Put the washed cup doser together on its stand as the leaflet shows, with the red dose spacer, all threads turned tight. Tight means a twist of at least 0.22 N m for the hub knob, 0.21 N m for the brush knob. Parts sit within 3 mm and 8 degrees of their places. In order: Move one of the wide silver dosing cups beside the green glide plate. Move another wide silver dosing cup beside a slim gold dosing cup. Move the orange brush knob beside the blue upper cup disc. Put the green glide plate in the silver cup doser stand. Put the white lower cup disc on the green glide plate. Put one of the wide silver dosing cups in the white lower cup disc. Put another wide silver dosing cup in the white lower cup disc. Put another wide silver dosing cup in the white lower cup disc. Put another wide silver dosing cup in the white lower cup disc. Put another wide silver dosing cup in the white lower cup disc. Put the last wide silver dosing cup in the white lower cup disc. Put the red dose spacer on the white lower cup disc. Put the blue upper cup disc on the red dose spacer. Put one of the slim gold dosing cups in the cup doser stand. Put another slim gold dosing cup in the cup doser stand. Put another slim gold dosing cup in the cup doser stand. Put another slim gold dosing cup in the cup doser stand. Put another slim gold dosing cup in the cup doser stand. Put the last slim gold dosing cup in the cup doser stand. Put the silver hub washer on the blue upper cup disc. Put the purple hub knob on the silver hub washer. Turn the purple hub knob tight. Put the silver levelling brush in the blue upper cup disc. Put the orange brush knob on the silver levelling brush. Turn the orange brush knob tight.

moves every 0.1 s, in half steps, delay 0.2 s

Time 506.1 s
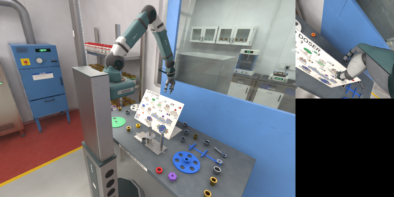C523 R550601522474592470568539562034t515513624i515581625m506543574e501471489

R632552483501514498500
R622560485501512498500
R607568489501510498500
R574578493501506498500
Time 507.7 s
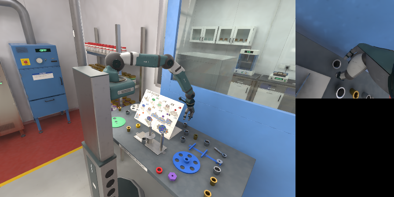C523 R593662517469591474577540549034t515513624i515581625m506543574e533537491

hold
hold
R499502502
R498506504
R498518504
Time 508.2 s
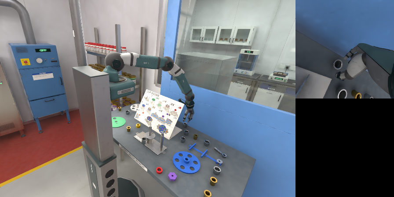C523 R593664517469592474577540549034t515513624i515581625m506543574e533539491

R500534500
R498544499
R498546499
R500534500
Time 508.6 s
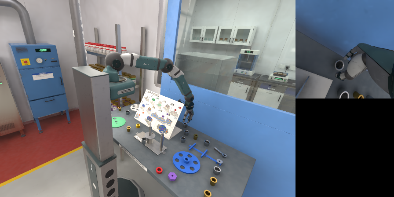C523 R593668517469592474577540550034t515513624i515581625m506543574e533543491

hold
hold
Rt501501500i500499500
Rt501505500i500495500
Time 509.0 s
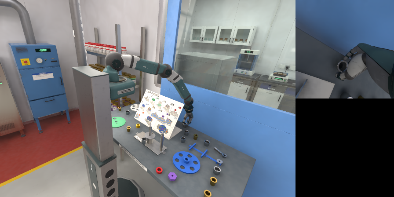C523 R593674517469592474577540550033t515513624i515579625m506543574e532551490

hold
Rt500505500i500496500
Rt500499500i500496500
R500500500i500496500
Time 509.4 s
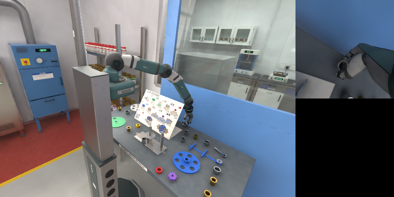C523 R593675517469592474577540550027t516517624i515574625m506543574e532551490

Ri500496500
Ri500496500
Rt500503500i500499500
Rt500508499i500495499m500500498
Rt501512499i501492498m500500497
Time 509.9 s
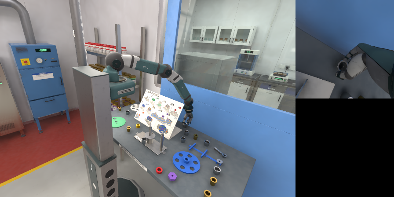C523 R593675517469592474577540550027t515515624i515570625m506543574e532551490

R500500500i501491498m500500497
R500502500t500510499i501490498m500500497
R500504500i501489498m500500497
Rt500510499m500500497
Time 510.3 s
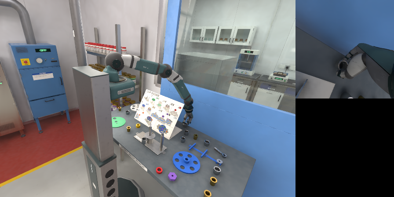C523 R593675517470592474577540550023t515519624i515570625m507543571e532551490

R498500499m500500497
R498496499m500500497
R498478499
R500454500m500500497
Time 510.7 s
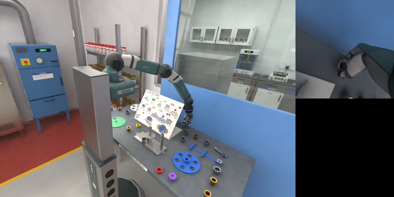C523 R593675517470592474577540550022t515519624i515569625m507544567e532551490

R502420501t501511498i502489497
R502392501
R500370500m500501498
R500362500
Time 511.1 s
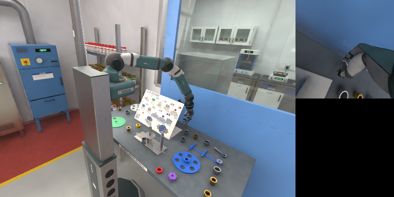C523 R593663517470592474577539550021t515520624i516568625m507544564e533541491

R500358500
R501360498
R498360499
R491360500
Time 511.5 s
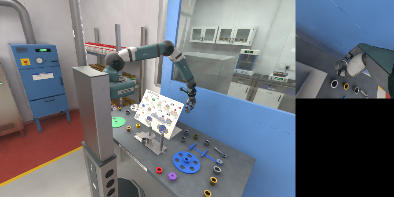C523 R593634517470592474578539550021t515520624i516568625m507545563e531515490

R467372504500498500500
R432392508502494496500
R396430513503490495500
R373474515503488495500
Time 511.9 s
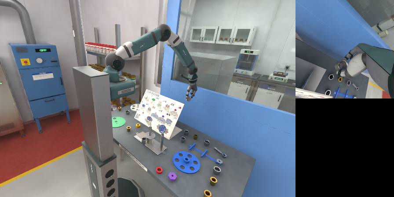C523 R586604518472593475577537552021t515520624i516568625m507545563e519487487

R364506515504486495500
R363520517504486495500
R363524517504484495500
R361524518504480495500i500490498
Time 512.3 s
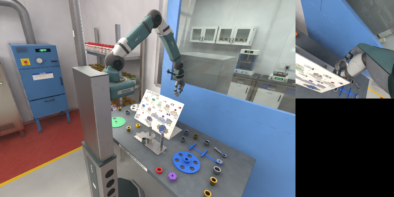C523 R558603521480595475573532560021t515520624i516568625m507545563e505473488

R360524520504478495500
R361524523506476496500
R362526530506472496500t501509498i502488497
R363526537506468496500
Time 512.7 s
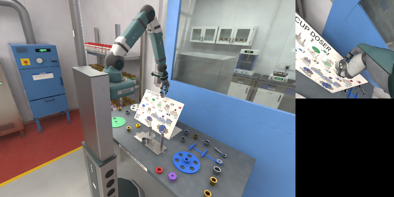C523 R533608524487596476566527570021t515521624i515569625m507545563e497469491

R366528549508464497500
R371528563509462495500
R371528567510460498500
R367526561510460498500
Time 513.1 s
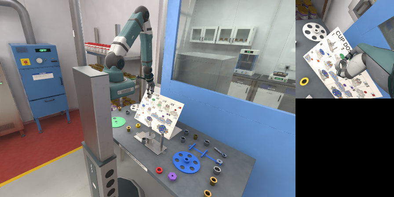C523 R503614533498598479544520587021t516520624i515568625m507545563e486470504

R362526552509458500500
R360526548509458500500
R359526541509458500500
R358528534510460502500
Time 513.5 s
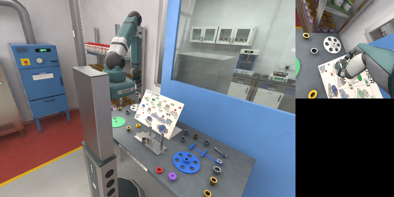C523 R477620544505599485516514598021t516520624i515568625m507545563e472475517

R355530526510460502500
R355532520512460503500
R365544524512464503500
R375562534509468504500
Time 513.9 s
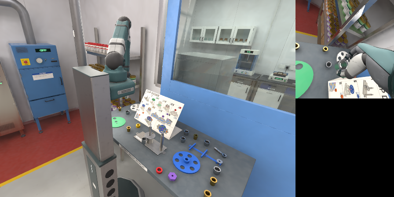C523 R452625550508599493491508599021t516520624i515568625m507545563e457481524

R392586535506476505500
R415606530505482504500
R442616519505488503500
R466618511504494502500
